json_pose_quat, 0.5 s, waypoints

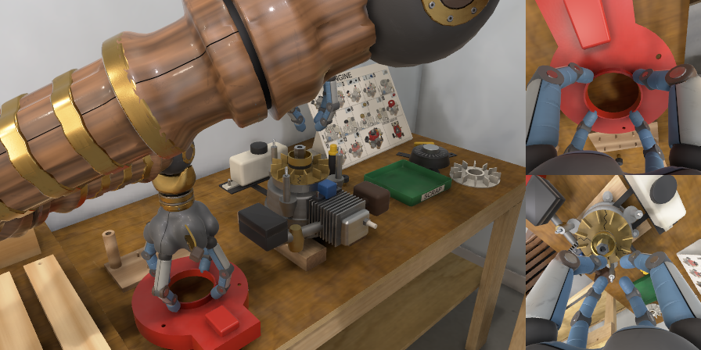R 622 -37 1026, 0 0 -100, 24 -97 0, 37, tips 0 -28 179, 28 0 179, 0 28 179, -28 0 179. L 489 331 810, 0 0 -100, -64 77 0, 91, tips 0 55 178, 56 0 178, 0 -56 178, -55 0 178. Base. Camera -173 508 1373, 79 -41 -45, -48 -88 -4
{"right": {"position": [0.622, -0.037, 1.026], "rotation": [0.002, 0.993, 0.119, -0.002], "gripper": 0.037, "thumb": [0.000, -0.028, 0.179], "index": [0.028, 0.000, 0.179], "middle": [0.000, 0.028, 0.179], "ring": [-0.028, 0.000, 0.179]}, "left": {"position": [0.489, 0.331, 0.810], "rotation": [0.002, -0.338, 0.941, -0.001], "gripper": 0.091, "thumb": [0.000, 0.055, 0.178], "index": [0.056, 0.000, 0.178], "middle": [0.000, -0.056, 0.178], "ring": [-0.055, 0.000, 0.178]}, "base": [0.000, 0.000, 0.000]}

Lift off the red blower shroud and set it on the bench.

{"right": {"position": [0.616, -0.006, 1.026], "rotation": [0.000, 0.993, 0.120, -0.001]}, "left": {"position": [0.489, 0.331, 0.794], "rotation": [0.001, -0.339, 0.941, -0.001], "gripper": 0.077, "thumb": [0.000, 0.029, 0.169], "index": [0.018, 0.001, 0.164], "middle": [0.000, -0.019, 0.164], "ring": [-0.019, 0.000, 0.164]}}
